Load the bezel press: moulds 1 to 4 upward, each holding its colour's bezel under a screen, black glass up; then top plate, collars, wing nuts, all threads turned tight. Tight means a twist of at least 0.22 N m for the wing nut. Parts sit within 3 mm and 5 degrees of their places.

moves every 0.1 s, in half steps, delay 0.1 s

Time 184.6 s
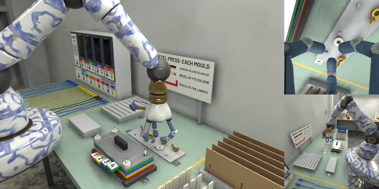C520 R512606414499600500577501564025t500479632i518511632m482510632e455485410

R503514506
hold
hold
hold
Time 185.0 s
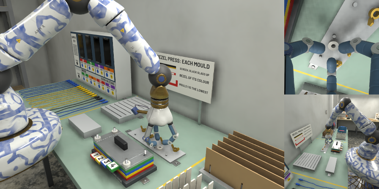C520 R513609416500600500577500564025t500479632i518511632m482510632e457488411

R500522500
R500542500
R500538500
R498520499
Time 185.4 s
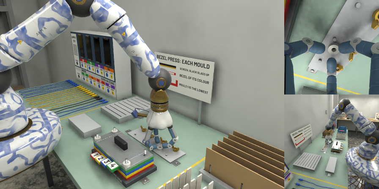C520 R513614416500600501577500564025t500479632i518511632m482510632e459491411

R498508499
hold
R500502500m499500501
Rt500499501
Rt500502501i498499501m501499501
Rt500505501i496498501m503498501
Rm504498500
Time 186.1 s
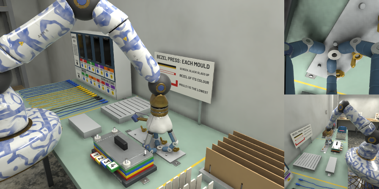C520 R513616416500600501577500564025t500480632i518510632m483510632e460492411

Rt500504500i499500500m500500501
Rt500499500i499500500m501500500
Rt500500499i496498498m503498498
R500500500t500501498i495497497m505498497
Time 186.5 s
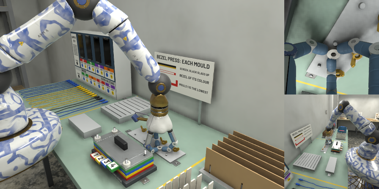C520 R513616416500600501577499564019t500484632i516509633m484509632e460492411

R500490500
R499472497
R495442488
R491418475t500501500i495499498
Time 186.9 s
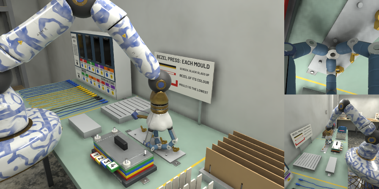C520 R513612415500600501577500564017t500485631i516508632m485508632e459490411

R481426447
R472446421
R467458412
R470464416
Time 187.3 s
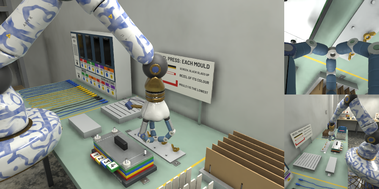C520 R509598403500600501577499564017t500485631i515508632m485508632e451480404

R476482435
R483498455
R491504475
R497504489
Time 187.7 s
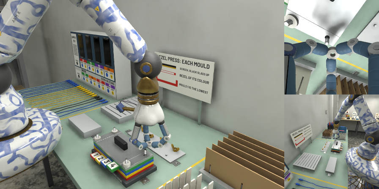C520 R504595390500600501577499564017t500485631i515508632m485508632e446475397

R500502496497500501500
hold
hold
hold
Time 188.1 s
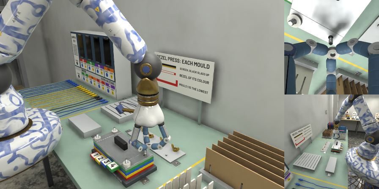C520 R504595389500600500577501564017t500485631i515508632m485508632e446475397

R490502502503500499500
R481504501
R485506499
R491508500
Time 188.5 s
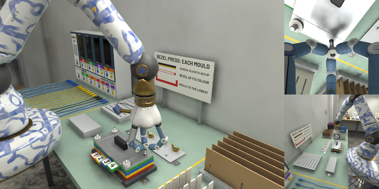C520 R501596389500600501577499564017t500485631i515508632m485508632e445474396

R496508500
R500508500
R500510500
R500514500
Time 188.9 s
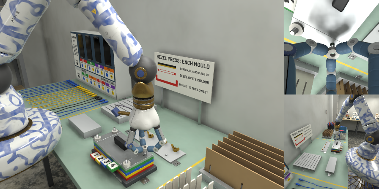C520 R501598389500600501577499564017t500485631i515508632m485508632e446475396

R500514500
R500514500
R500516500
R500514500
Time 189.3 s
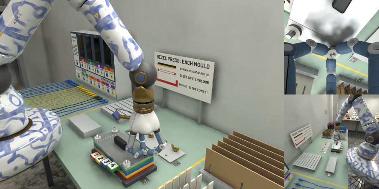C520 R501601389500600501577500564017t500485631i515508632m485508632e448476396

R500508500m504498498
hold
hold
hold
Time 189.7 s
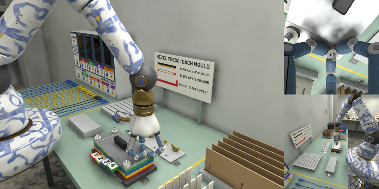C520 R501603389500600501577499564017t500485632i515508632m484507632e449477396

Ri497500499m502500499
Rt500500499i500499500m501500500
Rt500499500i501500500m499501500
Rt500498500i502501500m499501500
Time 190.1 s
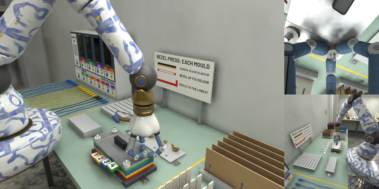C520 R501603389500600501577499564018t500484631i516508632m484508632e449477396

Rt500497500m498501499
Rt500497500i502502500m497501500
Rt500497500m498501500
Rt500497501m499501501
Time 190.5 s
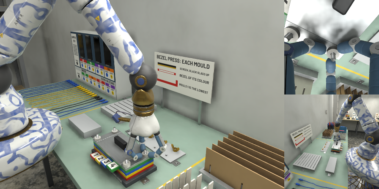C520 R501603389500600501577499564024t500481631i518509632m481509632e449477396

R500486500i501501500m500502501
R500464500
R499446502
R500442500
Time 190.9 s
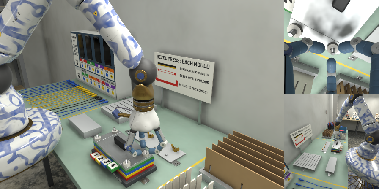C520 R501598389500600501577499564027t500479632i519510633m481511633e447475396

R500456500
R500480500
hold
R501500498
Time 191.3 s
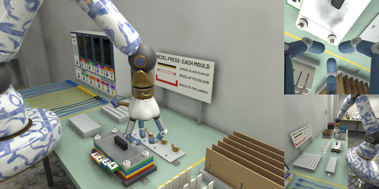C520 R501590389500600501577499564027t500479632i519510633m481511633e442471396

hold
hold
Rt500499500i500501500
Rt500492506i506504506m494504506
Rt500477514i522513515m478513515
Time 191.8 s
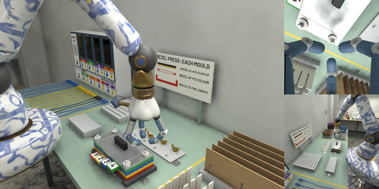C520 R501590389500600501577499564028t500478633i519511633m481511633e442471396

Rt500455515i537521515m463521515
Rt500453508i543525507m457525507
Ri528517500m471516500
Rt500483497i517510497m483510497
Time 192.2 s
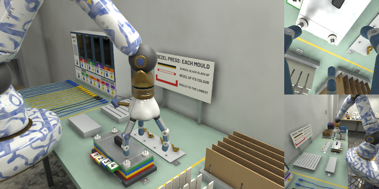C520 R501590389500600501577499564124t500429649i561535649m440535649e442471396

hold
Rt500496499
hold
R502498501t500505500i498498500m502499500
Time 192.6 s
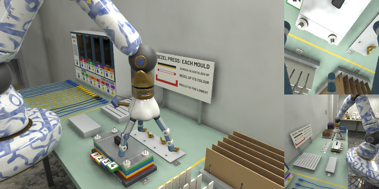C520 R501590389500600501577499564142t500418647i571541647m429541647e442471396

R515490510500508500500t500513500i493496500m507496500
R527484521500514500500i490494500m510494500
R534482525500516500500t500509499i491495499m509495499
R534484525500516500500t500506499i491495499m509495499
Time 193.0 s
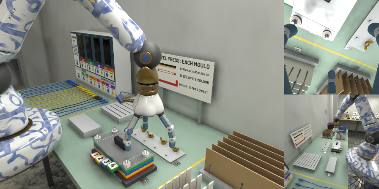C520 R505588392500600501581499559126t500430647i562536647m438536647e442472398

R534490525500518500500t500505500i490495500m509495500
R535496523500518500500t500504500i489494500m510494500
R535504523500516500500t500505500i489494500m511494500
R534512525500516500500t500507500i490494500m510494500
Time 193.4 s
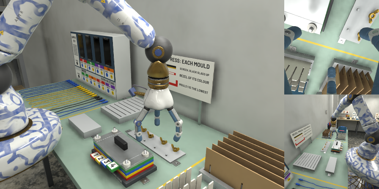C520 R512586397500600501588500547103t500437646i550529647m449529647e446475401

R534518525501518498500t500508500i490494500m510494500
R534520525501518498500t500508500i490494500m510494500
R533524522498516499500t500508500i490494500m510494500
R533528522498516499500t500509500i490494500m510494500
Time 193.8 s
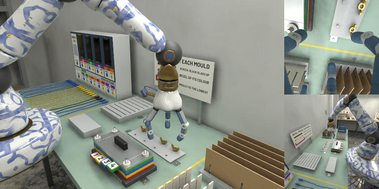C520 R519590403500600501593500536078t500447646i538522647m462522647e451480404

R530532520500516500500t500510500i490494500m510494500
R526536519501514498500t500512500i490494500m511494500
R525538518501512498500t500512500i490494500m511494500
R525538518500512500500t500512500i490494500m511494500
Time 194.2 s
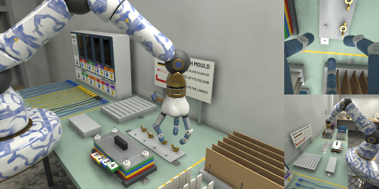C520 R526597407500600500597500525051t500460647i526515647m474515647e458488408

R523534517500510500500t500512500i489494500m511494500
R518530512499508497500t500512500i495497500m505497500
R510518507499506497500t500512500i495497500m504497500
R505508503500504500500t500506500i498499499m502499499
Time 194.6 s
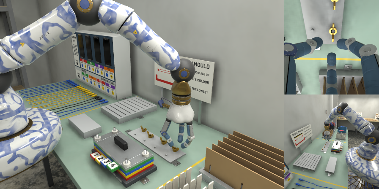C520 R530605410500600500598500518025t500475647i516510647m484509647e462496410

Rt500502498i493496497m507496497
Rt500502500i499499500m501499500
Rt500501500i500499500m501500500
Rt500504499i497498498m503498498
R500502500t500501501i501501501m499501501
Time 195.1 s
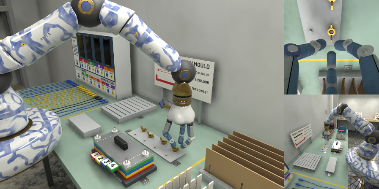C520 R531605410500600500599500517016t500481646i513507646m488507646e463497411

R499516502t500500501i499500500m500500501
R497528501t500503499i496498499m503498499
R498526499t500501500i501501500m499500500
R498516499t500502500i503502501m498501500
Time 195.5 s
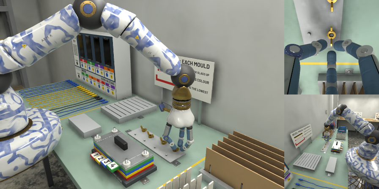C520 R530609410500600500599500517011t500483646i510506645m489506645e464498411

R498506499
Ri502501501m498501501
R500500500
hold
Rt500502500i498499500m502499500
Rt500504500i496498500m505498500
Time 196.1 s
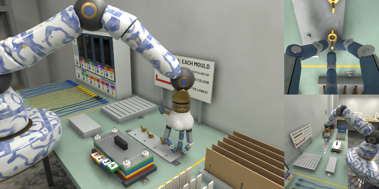C520 R530611410500600500599500517016t500484646i514508647m486508647e465500411

Rt500504500i496497500m505498500
Rt500504500i496497500m505497500
Rt500504500i496497500m505497500
Rt500504500i495498500m505497500
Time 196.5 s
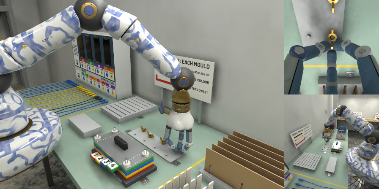C520 R530611410500600500599500517006t500489646i510506647m491506647e465500411

Rt500501500i498499499m501499499
Rt500503498i495497496m504497496
Rt500506496i491494494m508495494
Rt500508495i489493493m510494493
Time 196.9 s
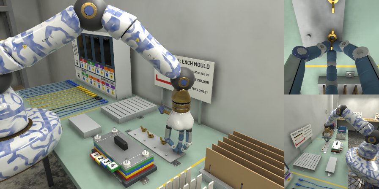C520 R530611410500600500599500517001t500490647i508505647m494504646e465499411

R500496500t500506497i492494495m507496496
R500488500t500504498i494495496m505498498
R498472499
R492444494
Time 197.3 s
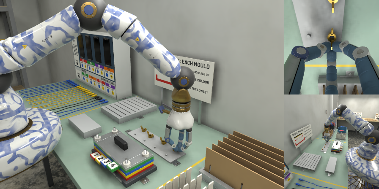C520 R530610410500600500599500517000t500491646i507504646m495503645e464499411

R482422483
R459432462
R439452445t500506497i492494495m506497496
R428468435t500507496i491493494m507496495
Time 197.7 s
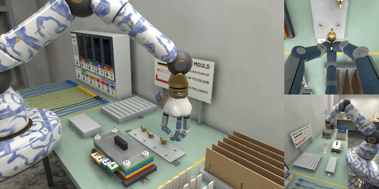C520 R526596406500600500599500517000t500491646i508504646m495503646e458488408

R426476431t500508496i490493494
R426482431m507496496
R425484433
R427490434
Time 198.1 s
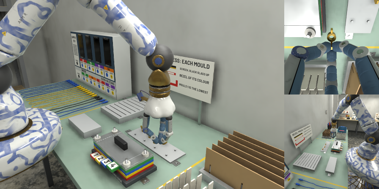C520 R510591392501600500599499517000t500491646i507504646m495503645e447476401

R433496439
R447500451
R464502465t500507496i492493494m505497497
R481502481t500505498i494494496m503498499
